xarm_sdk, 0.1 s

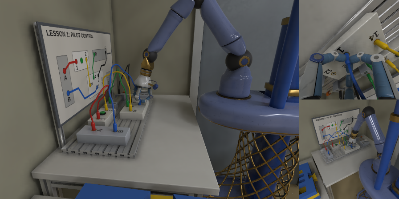R 540 17 76, 24 8 -97, 91 34 25, 9, tips 0 -17 132, 9 4 130, -10 6 131. Base. Camera 375 848 378, 12 -94 -32, -99 -12 -1
arm.set_servo_cartesian([539.8, 17.1, 76.5, 165.3, 0.4, 110.4])
arm.set_gripper_position(56)
arm.move_thumb(0.0, -16.6, 132.4)
arm.move_index(9.0, 3.9, 130.4)
arm.move_middle(-9.7, 6.3, 131.0)
base.move(0.0, 0.0, 0.0)

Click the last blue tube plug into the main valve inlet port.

arm.set_servo_cartesian([539.2, 16.9, 79.5, 165.0, 0.3, 110.4])
arm.set_gripper_position(0)
arm.move_thumb(0.0, -3.5, 123.0)
arm.move_index(-6.0, -3.1, 118.5)
arm.move_middle(5.3, -2.7, 118.1)
base.move(-0.1, 0.0, 0.0)
